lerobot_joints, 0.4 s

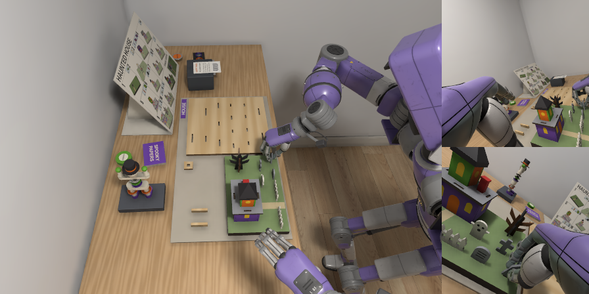R joints 123 57 -87 136 50 -84 80, 483 -143 56, 9 0 -100, 100 2 9, 0, tips 14 39 124, 24 53 125, 6 55 125, -10 43 56. L joints 113 83 -58 105 134 -54 -19, 498 248 230, 12 -56 -82, -70 53 -47, 96, tips 15 12 123, 21 -106 124, 4 -106 125, -13 -107 122. Torso joints 313. Base. Camera 629 485 887, 2 -62 -78, -100 -4 0
{"right_j1.pos": 123.1, "right_j2.pos": 57.0, "right_j3.pos": -86.6, "right_j4.pos": 136.3, "right_j5.pos": 50.2, "right_j6.pos": -83.5, "right_j7.pos": 79.6, "right_grip.pos": 0, "right_thumb_x.pos": 14.3, "right_thumb_y.pos": 39.4, "right_thumb_z.pos": 123.8, "right_index_x.pos": 24.0, "right_index_y.pos": 52.8, "right_index_z.pos": 125.2, "right_middle_x.pos": 6.1, "right_middle_y.pos": 54.7, "right_middle_z.pos": 125.1, "right_ring_x.pos": -9.8, "right_ring_y.pos": 43.1, "right_ring_z.pos": 55.9, "left_j1.pos": 112.5, "left_j2.pos": 82.5, "left_j3.pos": -57.7, "left_j4.pos": 104.7, "left_j5.pos": 133.8, "left_j6.pos": -53.5, "left_j7.pos": -19.1, "left_grip.pos": 100, "left_thumb_x.pos": 15.1, "left_thumb_y.pos": 12.0, "left_thumb_z.pos": 123.1, "left_index_x.pos": 21.1, "left_index_y.pos": -105.7, "left_index_z.pos": 124.2, "left_middle_x.pos": 4.0, "left_middle_y.pos": -106.2, "left_middle_z.pos": 125.3, "left_ring_x.pos": -12.5, "left_ring_y.pos": -106.9, "left_ring_z.pos": 121.6, "t1.pos": 313.4, "forward.pos": 0.0, "left.pos": 0.0, "turn_left.pos": 0.0}

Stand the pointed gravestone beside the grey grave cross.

{"right_j1.pos": 122.8, "right_j2.pos": 57.0, "right_j3.pos": -86.7, "right_j4.pos": 136.3, "right_j5.pos": 49.8, "right_j6.pos": -83.3, "right_j7.pos": 79.7, "right_grip.pos": 0, "right_thumb_x.pos": 15.6, "right_thumb_y.pos": 48.4, "right_thumb_z.pos": 120.3, "right_index_x.pos": 22.6, "right_index_y.pos": 47.0, "right_index_z.pos": 123.3, "right_middle_x.pos": 5.9, "right_middle_y.pos": 50.1, "right_middle_z.pos": 123.0, "right_ring_x.pos": -9.8, "right_ring_y.pos": 43.2, "right_ring_z.pos": 56.0, "left_j1.pos": 112.5, "left_j2.pos": 82.6, "left_j3.pos": -57.7, "left_j4.pos": 104.7, "left_j5.pos": 133.8, "left_j6.pos": -53.5, "left_j7.pos": -19.1, "left_grip.pos": 100, "left_thumb_x.pos": 15.1, "left_thumb_y.pos": 12.0, "left_thumb_z.pos": 123.1, "left_index_x.pos": 21.1, "left_index_y.pos": -105.7, "left_index_z.pos": 124.2, "left_middle_x.pos": 4.0, "left_middle_y.pos": -106.2, "left_middle_z.pos": 125.3, "left_ring_x.pos": -12.5, "left_ring_y.pos": -106.9, "left_ring_z.pos": 121.6, "t1.pos": 313.4, "forward.pos": 0.0, "left.pos": 0.0, "turn_left.pos": 0.0}
